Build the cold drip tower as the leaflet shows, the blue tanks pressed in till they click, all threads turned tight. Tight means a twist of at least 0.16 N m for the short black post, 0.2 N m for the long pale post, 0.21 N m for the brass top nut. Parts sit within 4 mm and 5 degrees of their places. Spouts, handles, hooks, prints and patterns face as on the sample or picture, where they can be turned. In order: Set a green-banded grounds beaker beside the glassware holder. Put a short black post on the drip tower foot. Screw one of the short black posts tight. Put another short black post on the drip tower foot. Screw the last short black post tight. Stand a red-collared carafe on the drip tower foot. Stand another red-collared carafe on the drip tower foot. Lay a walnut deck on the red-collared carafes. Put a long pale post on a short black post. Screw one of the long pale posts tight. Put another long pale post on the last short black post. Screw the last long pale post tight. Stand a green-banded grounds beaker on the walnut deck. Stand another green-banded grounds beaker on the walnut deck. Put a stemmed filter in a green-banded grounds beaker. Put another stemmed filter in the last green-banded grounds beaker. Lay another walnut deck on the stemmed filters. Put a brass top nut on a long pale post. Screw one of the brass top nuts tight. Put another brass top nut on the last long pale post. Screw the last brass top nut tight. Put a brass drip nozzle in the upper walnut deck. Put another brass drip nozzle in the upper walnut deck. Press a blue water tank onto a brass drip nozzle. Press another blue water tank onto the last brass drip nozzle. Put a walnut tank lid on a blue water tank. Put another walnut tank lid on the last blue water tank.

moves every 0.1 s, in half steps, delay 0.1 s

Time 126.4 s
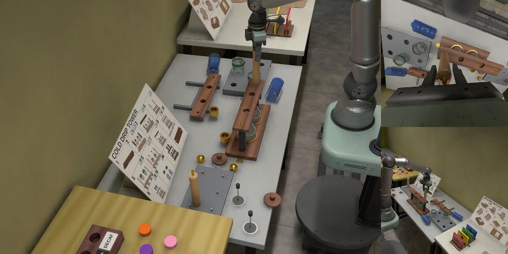C542 R549733603500600500526500403040e626647564

R500500500500398500500
R500500500500398500500
R500500500500398500500
R500500500500398500500
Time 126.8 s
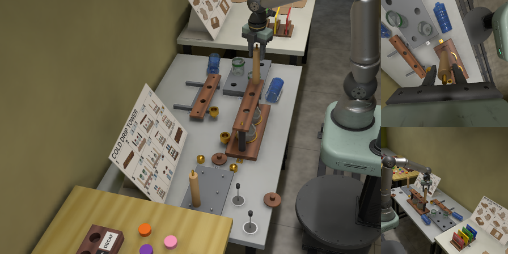C542 R549733603500600500587500450040e626647564

R500500500500398500500
R500500500500398500500
R500500500500398500500
R500500500500398500500
